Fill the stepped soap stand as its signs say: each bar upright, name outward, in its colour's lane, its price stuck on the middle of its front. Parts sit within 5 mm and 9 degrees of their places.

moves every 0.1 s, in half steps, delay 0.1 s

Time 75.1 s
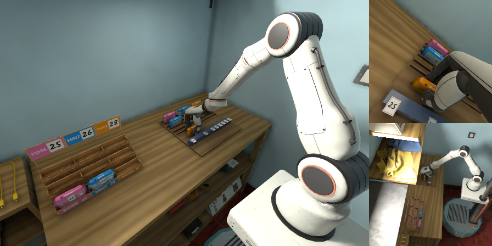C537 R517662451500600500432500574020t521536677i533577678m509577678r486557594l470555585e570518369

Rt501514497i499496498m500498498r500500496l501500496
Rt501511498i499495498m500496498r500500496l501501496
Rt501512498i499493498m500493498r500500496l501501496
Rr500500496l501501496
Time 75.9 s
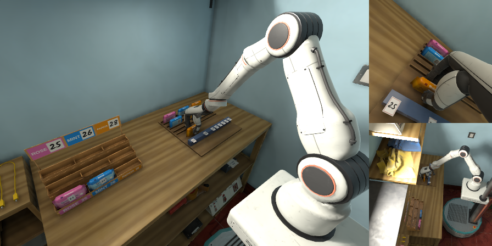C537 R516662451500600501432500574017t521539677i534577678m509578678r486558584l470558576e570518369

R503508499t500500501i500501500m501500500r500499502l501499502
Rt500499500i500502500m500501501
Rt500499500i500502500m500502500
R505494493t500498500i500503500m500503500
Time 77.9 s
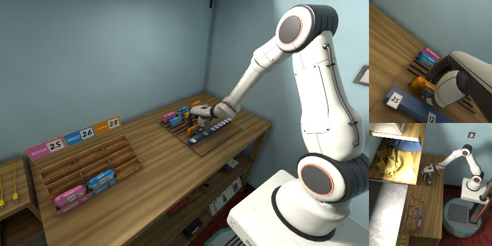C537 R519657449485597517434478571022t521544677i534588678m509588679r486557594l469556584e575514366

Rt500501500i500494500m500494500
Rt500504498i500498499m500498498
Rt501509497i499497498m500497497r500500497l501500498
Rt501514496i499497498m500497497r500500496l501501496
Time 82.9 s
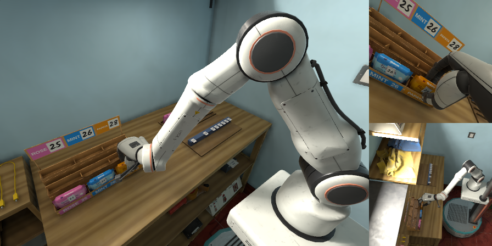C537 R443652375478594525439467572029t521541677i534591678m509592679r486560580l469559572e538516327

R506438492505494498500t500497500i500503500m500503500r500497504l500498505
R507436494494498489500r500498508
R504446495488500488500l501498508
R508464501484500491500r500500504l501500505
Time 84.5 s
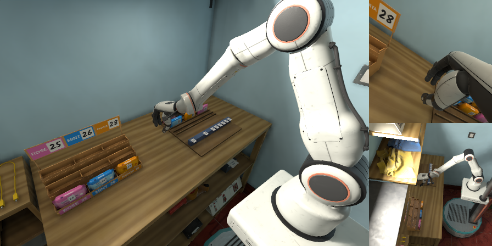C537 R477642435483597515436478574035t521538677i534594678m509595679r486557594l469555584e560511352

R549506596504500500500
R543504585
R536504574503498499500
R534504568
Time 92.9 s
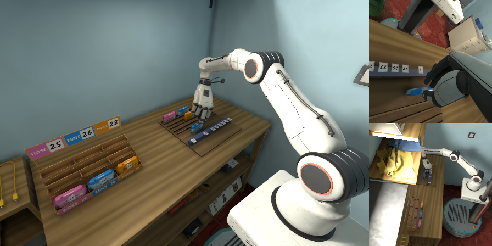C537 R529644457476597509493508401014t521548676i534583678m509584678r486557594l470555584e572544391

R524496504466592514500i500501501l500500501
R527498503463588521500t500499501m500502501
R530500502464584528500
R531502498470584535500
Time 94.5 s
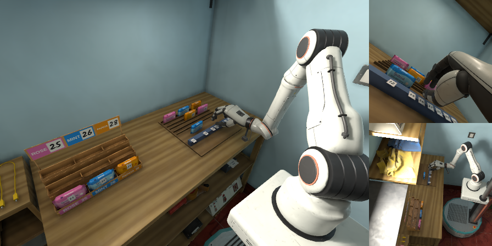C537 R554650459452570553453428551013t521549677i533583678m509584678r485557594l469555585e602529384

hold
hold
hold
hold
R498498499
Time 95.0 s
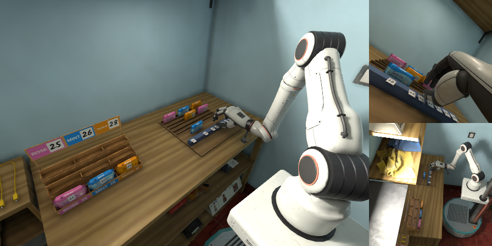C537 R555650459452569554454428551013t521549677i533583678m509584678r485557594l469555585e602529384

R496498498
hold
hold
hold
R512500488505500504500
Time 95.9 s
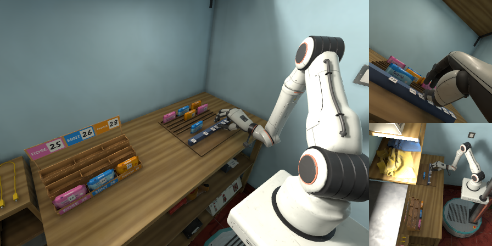C537 R559653453446559561460419543013t521549677i533583678m509584678r485557594l469555585e608539390

R512534488515498515500
R501528498510500508500
R493520506503502503500
R488510508
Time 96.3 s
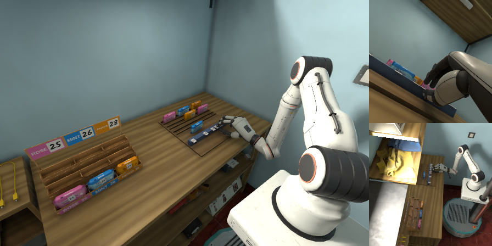C537 R560658452442550564466414537013t521549677i533583678m509584678r485557594l469555585e610551395

R487504510500500500500
hold
hold
R501498498
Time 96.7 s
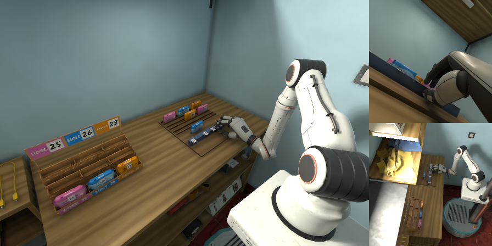C537 R558659454442550564466414537013t521549677i533583678m509584678r485557594l469555585e609552396

Rt500505500i500494500m500494500
hold
Rt500505500i500493500m500494500
Rt500504500i500494499m500494499
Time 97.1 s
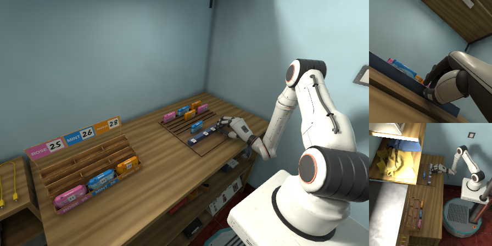C537 R558659454442550564466414537003t522554677i534578679m509578678r485557594l469555585e609552396

Rt500504500i500498499
Rt500502499i499497499m500499499l501500499
Rt500506497i499496498m499498498r500500497l501500497
Rt501510496i499494498m499496497r500500496l501501496
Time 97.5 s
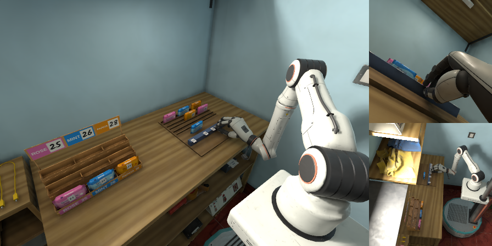C537 R558659454442550565466414537000t521555677i534576678m509577678r485557593l470555584e609552396

Rr500500496l501501496
R501494498r500500496l501501496
R501484498r500501496l501501497
R498474499498500499500m500496499r500501496l500501497
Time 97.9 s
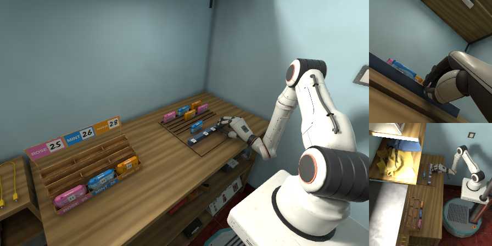C537 R558657454442550565466413537000t522557676i534575678m509576677r486557587l470557579e609551396

R494468500497500497500t501507498r500501496l500501497
R473460497497500497500t500503499i499498499m500498499r500500499l500500499
R444452498497500497500t500499500i500501500m500500499r500499502l501499502
R425454499495500496500t500499500i500502500m500501499
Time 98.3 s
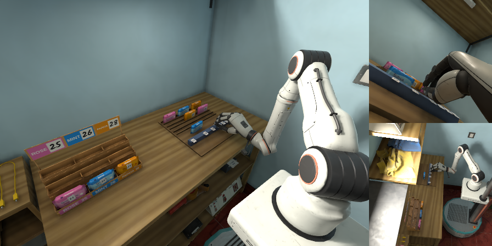C537 R552650455443553563464415539000t522557676i534575678m509576677r486557586l470557577e603541392

R420460499495498496500t500498500i500502500m500502500r500500502
R422468500497496497500t500498500i500503500m500503500
R426474501497496497500t500497500i500503500m500504500
R433480500497496497500t500489500i500511500m500509500r500500502l500500502
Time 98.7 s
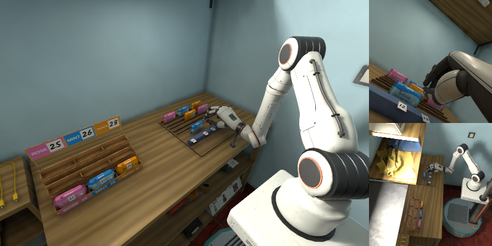C537 R535643455444557560461418542003t521554676i534578678m509579677r486557588l470557579e589532386

R444486498499496497500t500481501i500515501m500514501r500500503
R464492498499498497500t500478500i500514500m500513501r500500503l500500502
R486496498t500483500i500508500r500500503l500500502
Rt500490500r500500503l500500502
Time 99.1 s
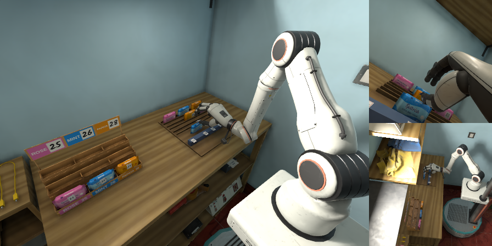C537 R526641455444559558458419542041t521531676i534594678m509594678r486557591l469556581e583529384

Rm500501500l500500502
Rt500499500r500500502
Rt500503500l501499501
Rt500505500l501499501
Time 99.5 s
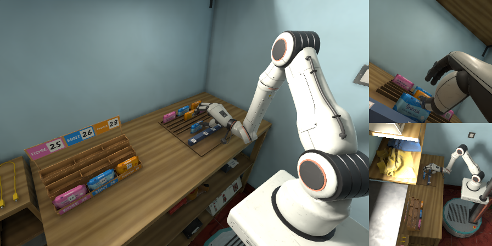C537 R527642455444559558459419542045t521529676i534595678m509595678r486557594l470556584e584530384

Rt500506500l501499501
R503498499t500505500
Rt500504500
Rt500504501
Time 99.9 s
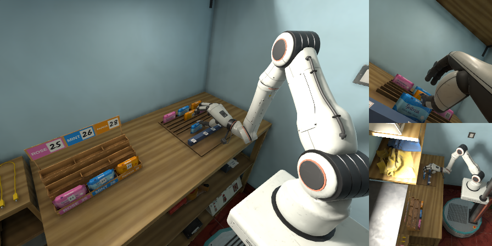C537 R527641455444559558459419542039t522535676i534595678m509595678r486557594l470555584e584530384

hold
hold
hold
R499510497495500496500
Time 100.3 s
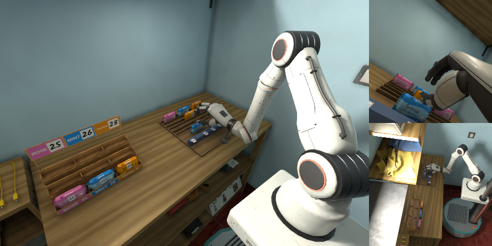C537 R527641455444559558459419542036t522537677i534595678m509595678r486557594l470555584e584530384

R497522497490498492500
R497524497486498488500
R500522500485500485500t499500499
R500518500481500479500
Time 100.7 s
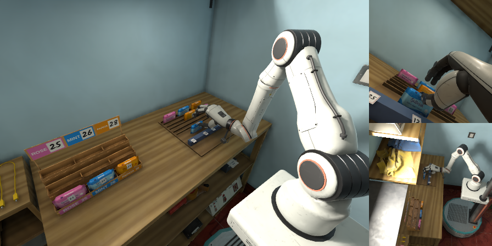C537 R526647455449568552452427549036t521538677i534595678m509595678r486557594l470555584e583528382

R497514501477500477500t499499499
R495512502474500474500t500499500
R493514506473500471500
R492514510470500468500
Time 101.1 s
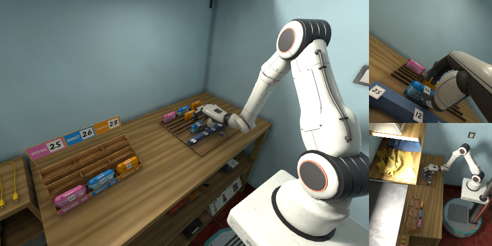C537 R526652455463585537440447560037t521537676i534595678m509595678r486557594l470555584e582520375

R490514509467500465500
R490512509468502467500
R490510509472502473500
R492512508477502477500t500499500i500496500m500496500
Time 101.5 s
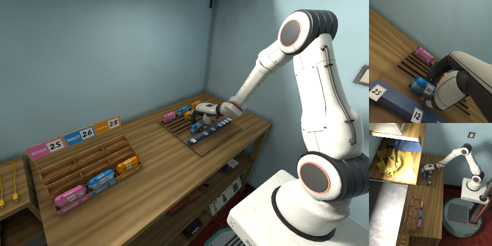C537 R524657456484598515431478569037t521537676i534595678m509595678r486557594l470555584e578517370

R494512508482500480500m500495500
R495512507487498484500i500495500m500495500
R496510505490500487500i500495500m500495500
R498510504493502491500i500495500m500495500
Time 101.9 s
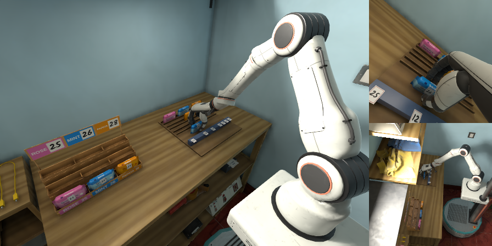C537 R523660457496600503430495571032t521536676i534589678m509589678r486557594l470555584e575519372

R499510502494500493500i500495500m500495500
R499510502495500496500i500495500m500495500
R500506500i500495500m500495500
Ri500495500m500495500
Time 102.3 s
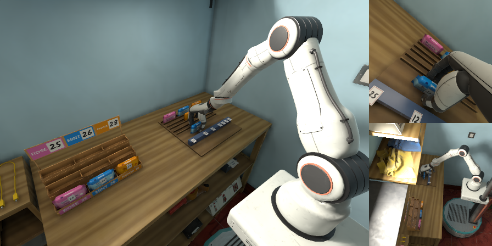C537 R523663458500600500430500571026t521536676i534583678m509582678r486557594l470555584e573521373

Ri500495500m500495500
Ri500495500m500495500
Ri500494500m500495500
Rt501503500i500499499m500499499
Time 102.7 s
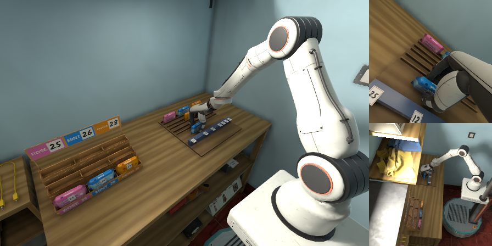C537 R523663458500600500430500571020t521535676i534577678m509576678r486557594l470555584e574520373

Rt501508499i499499499m500499499r500500498l500500499
Rt501512498i499498498m500498498r500500496l500500496
Rt501512498i499496499m499496498r500500496l501501496
Rt501510498i499495498r500500496l501501496
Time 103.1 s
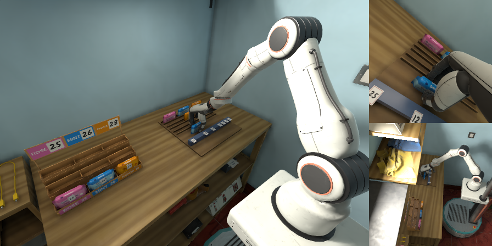C537 R523663458500600500430500571018t521538676i534578678m509577678r486557591l470556581e574520373

Rt501511498i499493498m499494497r500500496l501501496
R501500498r500500496
Rm500494498r500501496l500501497
R501502498r500501496l500501497
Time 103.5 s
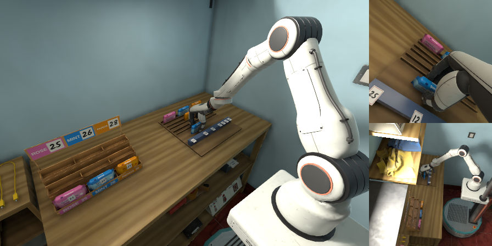C537 R523663458500600500430500571018t521538676i534577678m509577678r486557586l470557577e573521373

Rt501508499i499496499m500496499r500500498l500500498
R501504498t500502500i500499500m500499500r500499501l500499501
R501506498t500499500i500501500m500501500r500499503
Ri500502500m500502500r500500502
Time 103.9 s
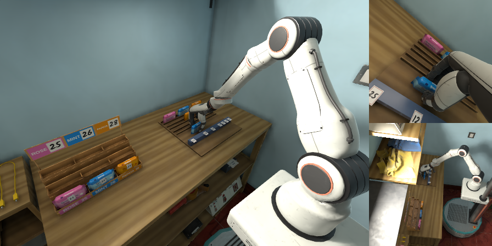C537 R523663458500600500430500571019t521537677i534577678m509577678r487556585l470556576e573521373

R503500497t500499500i500503500m500503500l501500501
R507490494t500498500i500503500m499503500
R509478493504500502500t500494499i500509500m500507499r500500502l501500502
R508474492505500504500t501498500i500512500m500511500r500500503l500499502
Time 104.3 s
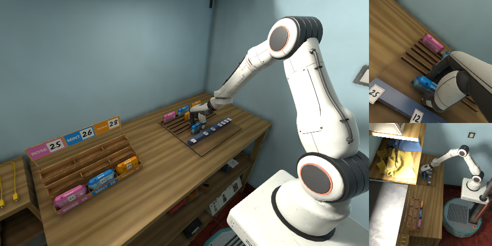C537 R524660457499600502430498571030t521533676i534584678m509584678r487557587l470556578e574519372

R506478492506498507500t501501500l500499502
R506486492509498510500t501505500m500506500r499500503l500499502
R507488494512500514500t500506500i499501500r499500503l500500502
R507492494512502514500t500505500r499500503l500500503
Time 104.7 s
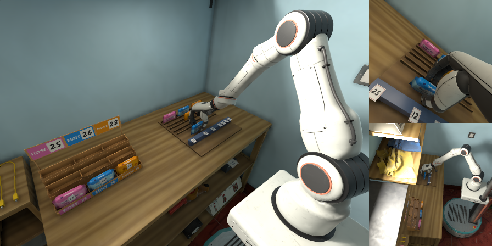C537 R525658456492599507430489570033t522537676i534592678m509591678r486556590l470555581e577517370

R506494496512502512500t500504500r500500503
R504498495511500511500r500501502l500500503
R504500495510500508500
R503500497
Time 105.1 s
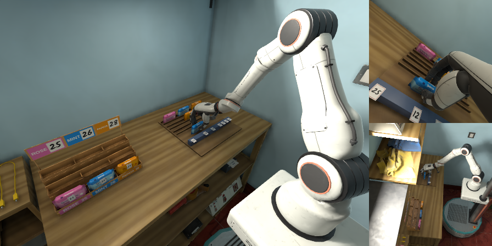C537 R525657456485598516431478569030t522541676i533592678m509592678r486557593l469555584e578516370

hold
hold
Rt500499500i500499500l501500500
Rt500504500i500494500m500495500
hold
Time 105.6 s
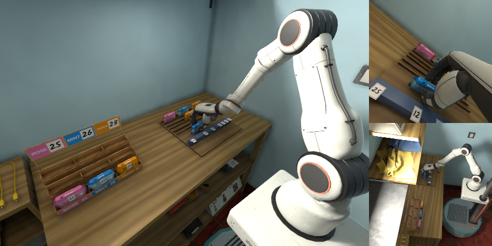C537 R525657456484597516432477569029t522541676i533591678m509592678r486557594l470555584e578516370

Ri500494500m500495500
Rt499504500i500494500m500495500
Rt499499500i500499499m500495500
Rt500502499i500498499m500500499
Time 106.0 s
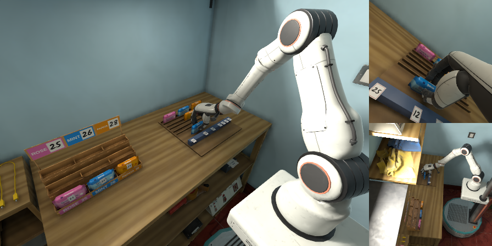C537 R525657456484597516432477569020t521543677i534585679m509585678r486557594l470555584e578516370

Rt501506498i499497499m500499499r500500498l500500498
Rt501511497i499495499m500498498r500500496l501500496
R503486497501500503500r500500496
R508470492505502504500m500496498r500500496l501501496
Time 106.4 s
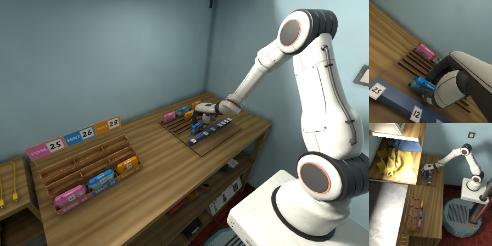C537 R525656456484597516432477569019t521545676i533584678m509585677r486557590l470555581e579516369

R501462483505504504500r500500496l501501496
R483468469503506503500r500501496
R453476452r500501496l500501497
R425480436500498500500r500501496l500501497
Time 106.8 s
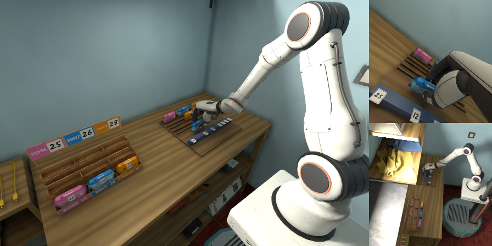C537 R523650452482596520435473571019t521545676i533584678m509585677r486557586l470557577e578511362

R407480422
R403478416502498501500r499501497l500501497
R404476414
R405474417t502509498r499502498l500501498
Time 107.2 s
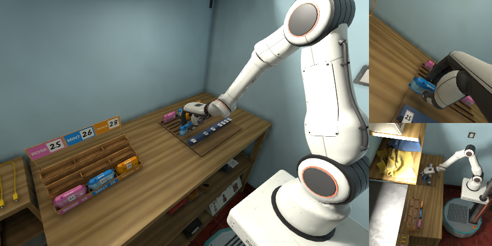C537 R500645433482596521434473570019t521545676i533584678m509585677r486558581l469558573e570507351

R405474417499500502500
R405476415500500504500
R405480417i499495498r500502499l500501500
R404478419503498503500
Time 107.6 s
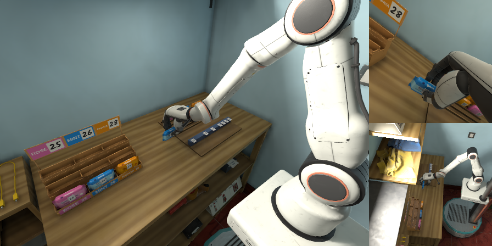C537 R479641415481596521434471570019t522545676i533584678m509585677r486560580l469559572e564505341

R402480418
R404480419499500502500
R403484421
R401484420498502504500
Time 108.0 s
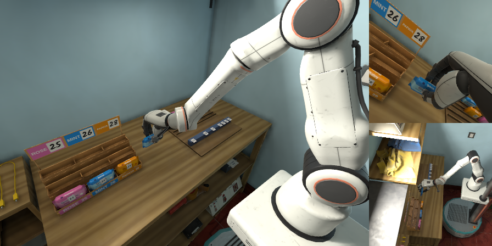C537 R460637400481596522434471569019t522545676i533584678m509585677r486561580l469560572e556506334

R401488422
R401488422
R401490422
R400492423501500503500
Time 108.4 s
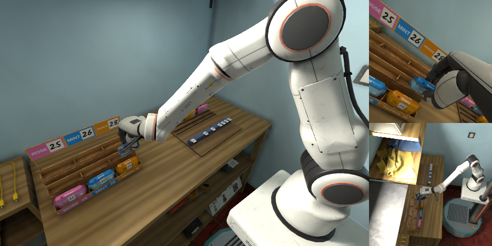C537 R435636381480596522435470570019t522545676i533584678m509585677r486561580l469560572e545511328

R405496428
R416498437
R436498451
R456498466
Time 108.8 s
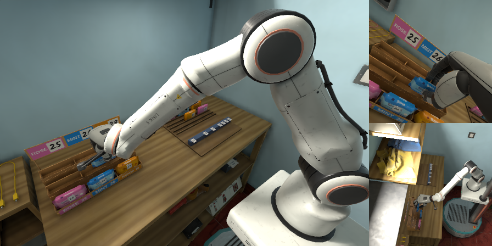C537 R416636367480595523435470570019t522545676i533584678m509585677r486561580l469560572e534519322

R477496482
R493496495501500503500
hold
hold
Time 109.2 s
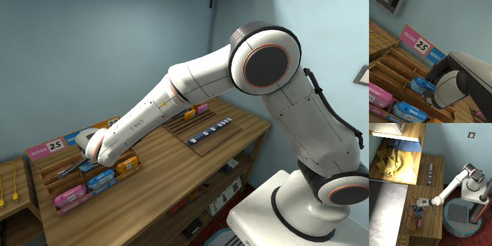C537 R413636365480595523436469570019t522545676i533584678m509585677r486561580l469560572e533520321

hold
hold
hold
R504496502
hold
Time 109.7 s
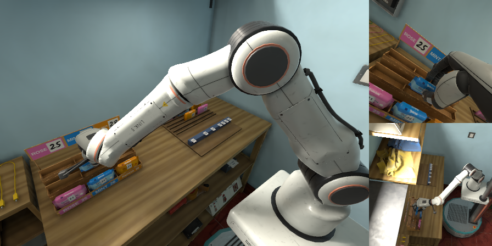C537 R413636365479595523436469570019t522545676i533584678m509585677r486561580l469560572e533520321

hold
R502498501
R498514504499500497500
R497530507495500496500t501507498i500497499m500498499
R498538506t500502500i500499500m500499500
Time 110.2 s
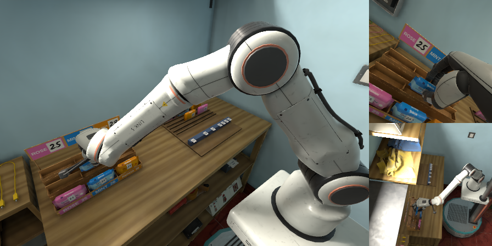C537 R413640366481596522435471571019t522545676i533584678m509585677r486561580l469560572e531522322

R498532504t500499500i500501500m500501500
R502518501500500500500t500499500m500501500
Rt500498500i500502500m500502500
Rt500498500i500503500m500503500
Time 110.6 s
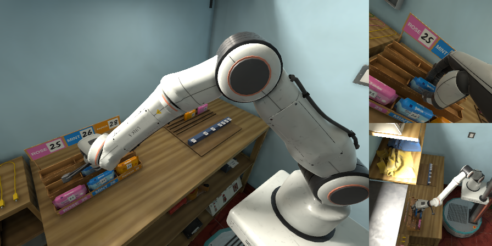C537 R412644366482596521435472571022t522543676i533586678m509586677r486561580l469560572e528525323

hold
Ri500503500m500503500r500499502l500499502
Rt500501500
Rm500501500
